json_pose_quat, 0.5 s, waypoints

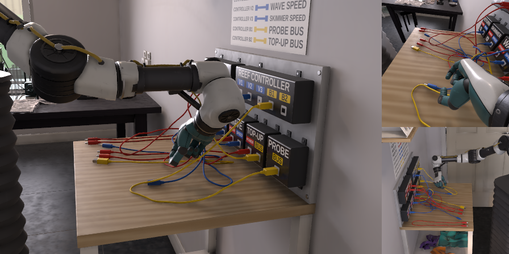R 344 -490 58, -37 33 -87, 70 71 -3, 12, tips 17 28 107, 17 66 108, 6 44 74, -10 40 65, -22 39 60. Base. Camera -236 -1115 373, 69 67 -26, 70 -72 1
{"arm": {"position": [0.344, -0.490, 0.058], "rotation": [0.241, -0.369, -0.894, -0.084], "gripper": 0.012, "thumb": [0.017, 0.028, 0.107], "index": [0.017, 0.066, 0.108], "middle": [0.006, 0.044, 0.074], "ring": [-0.010, 0.040, 0.065], "little": [-0.022, 0.039, 0.060]}, "base": [0.000, 0.000, 0.000]}

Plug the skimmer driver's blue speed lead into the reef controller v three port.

{"arm": {"position": [0.345, -0.491, 0.042], "rotation": [0.231, -0.358, -0.900, -0.092], "gripper": 0.013, "thumb": [0.017, 0.027, 0.106], "ring": [-0.010, 0.041, 0.065], "little": [-0.021, 0.039, 0.060]}}
